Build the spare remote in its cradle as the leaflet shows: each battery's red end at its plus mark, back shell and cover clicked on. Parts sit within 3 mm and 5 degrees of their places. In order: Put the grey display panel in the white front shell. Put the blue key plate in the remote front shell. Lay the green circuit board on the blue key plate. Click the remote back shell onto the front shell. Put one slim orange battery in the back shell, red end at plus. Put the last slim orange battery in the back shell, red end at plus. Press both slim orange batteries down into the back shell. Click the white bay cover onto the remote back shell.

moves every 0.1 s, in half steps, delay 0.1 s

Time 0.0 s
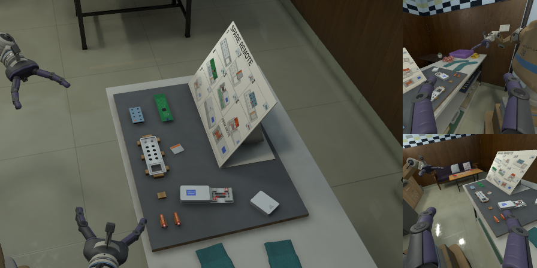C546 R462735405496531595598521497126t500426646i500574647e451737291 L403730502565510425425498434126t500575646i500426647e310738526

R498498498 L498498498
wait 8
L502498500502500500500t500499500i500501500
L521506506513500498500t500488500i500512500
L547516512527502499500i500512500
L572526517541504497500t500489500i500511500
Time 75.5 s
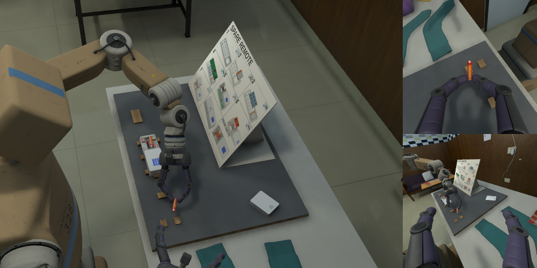C546 R508735389526531591592522467126t500426646i500574647e462737284 L498782454503574433401513510006t500511646i500489647e450711532

B486530450
B483535440
B481541431
B480544426
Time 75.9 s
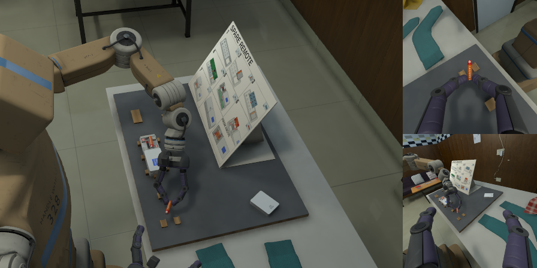C546 R493735386539531587586521453126t500426646i500574647e436737288 L494782452493574433404514524006t500511646i500489647e457711536

B480546424
B481544427
B482542431
B483536439
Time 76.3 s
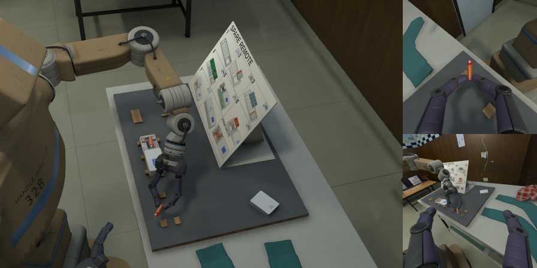C546 R473735384557531576574522436126t500426646i500574647e397737301 L488782449479574436411513544006t500511646i500489647e470711538

B486529451
B490522463
B494513479
hold
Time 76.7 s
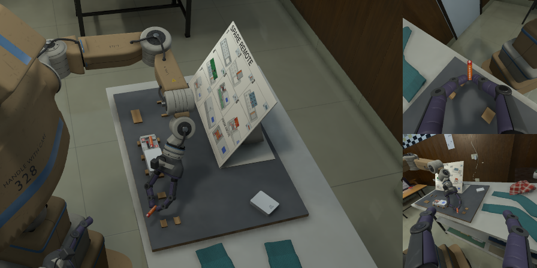C546 R461735386567531568565521427126t500426646i500574647e372737315 L485782448471574439418514555006t500511646i500489647e480711538

hold
hold
hold
hold
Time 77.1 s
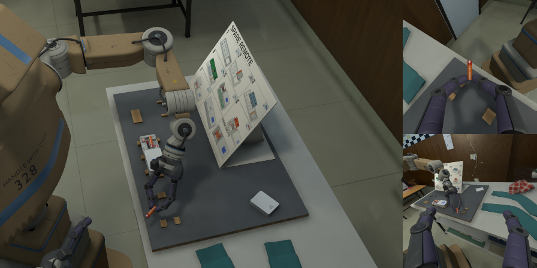C546 R461735385567531568564522426126t500426646i500574647e370737316 L484782447471574439418513556006t500511646i500489647e480711538

hold
hold
L497494518505514495500
L495490538510530488500
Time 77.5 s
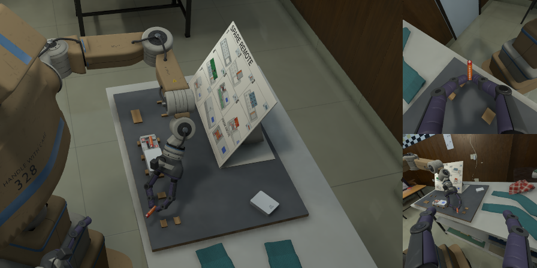C546 R461735386567531568564522427126t500426646i500574647e370737316 L484782448470574440419514557006t500511646i500489647e480711539

L494486554513546482500
L491486561515556482500
L489486563515560482500
L485486562513564482500
